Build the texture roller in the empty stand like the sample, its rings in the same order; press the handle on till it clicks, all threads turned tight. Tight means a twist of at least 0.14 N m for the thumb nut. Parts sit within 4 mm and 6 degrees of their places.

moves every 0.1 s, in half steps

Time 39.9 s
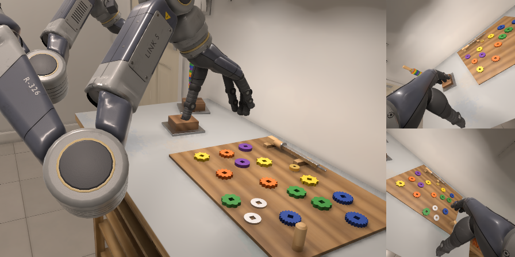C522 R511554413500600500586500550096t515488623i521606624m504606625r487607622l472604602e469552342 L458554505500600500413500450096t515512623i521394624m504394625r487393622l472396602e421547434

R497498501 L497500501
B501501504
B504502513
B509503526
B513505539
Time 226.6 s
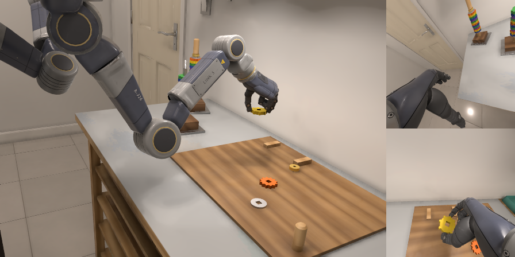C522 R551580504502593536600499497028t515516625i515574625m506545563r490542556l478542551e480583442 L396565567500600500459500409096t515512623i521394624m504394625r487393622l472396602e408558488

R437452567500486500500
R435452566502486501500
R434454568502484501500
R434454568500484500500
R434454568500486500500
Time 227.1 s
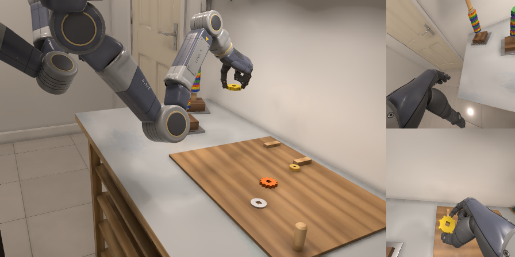C522 R535568521497593536600499509028t515516625i515574625m506545563r490542556l478542551e485577451 L396565567500600500459500409096t515512623i521394624m504394625r487393622l472396602e408558488

R436452569500486500500e520468545
R437452567500484500500e519464546
R435454566500484500500e513464552
R431458568502486501500
R433462569502486501500
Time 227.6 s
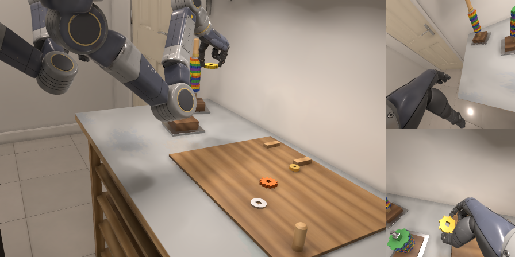C522 R515555543492593535597500525028t516516625i515574625m506545563r490542556l478542551e489568466 L396565567500600500459500409096t515512623i521394624m504394625r487393622l472396602e408558488

R432470571500484500500
R433480569500484500500
R438490561502486501500
R448496553502490501500
R459500541500492500500e491486523
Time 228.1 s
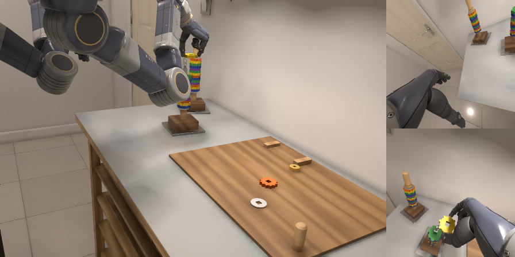C522 R500552559487593534593500536028t516516625i515574625m506545563r490542556l478542551e485561478 L396565567500600500459500409096t515512623i521394624m504394625r487393622l472396602e408558488

R469502528500494500500
R480500518501496498500
R487500511
hold
hold
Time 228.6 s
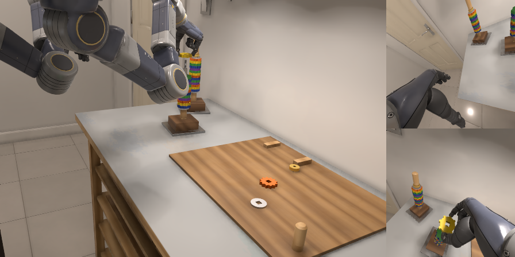C522 R495552564487593533592499539028t516516625i515574625m506545563r490542556l478542551e484560481 L396565567500600500459500409096t515512623i521394624m504394625r487393622l472396602e408558488

hold
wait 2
R499516497
R499534497499498502500
R499544497
R498548496
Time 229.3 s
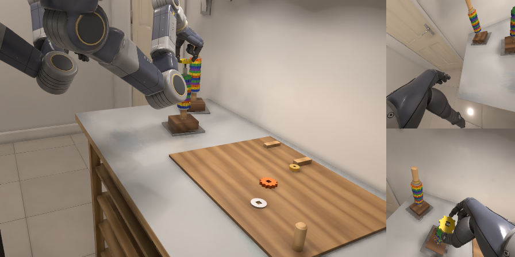C522 R495559564485593532592501540028t516516625i515574625m506545563r490542556l478542551e482564478 L396565567500600500459500409096t515512623i521394624m504394625r487393622l472396602e408558488

R497546498
R498538499t500511498i501489498
R498528499t500504500i500496500
R498516499t500499500i500501500
Rt500498500i500502500
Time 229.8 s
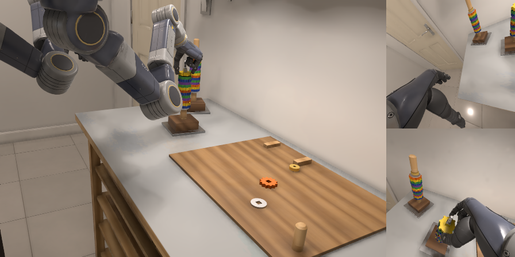C522 R495569564485593533592501540030t515515625i515575626m506545563r490542556l478542551e480570474 L396565567500600500459500409096t515512623i521394624m504394625r487393622l472396602e408558488

R498500499t500497500i500503500
Rt500496500i500504500
R497498498i500506500m500499505r500499502l500499501
Rt500499500i500504500m500498507r500498506l501497503
Rt500501500m500499507r500500505l501498505
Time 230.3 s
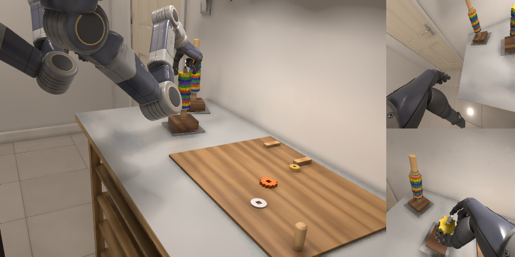C522 R495569564485593533592501540037t515510625i515581626m506543567r490541559l478540553e480570474 L396565567500600500459500409096t515512623i521394624m504394625r487393622l472396602e408558488

Rm500500506r500500503l500499503
Rm500501504r500500502l500500502
R500498496t499498500i500502500m500501503r500500502l500500502
R506494478t500498500r500500502
R517492456r500500502l501500502e511510474
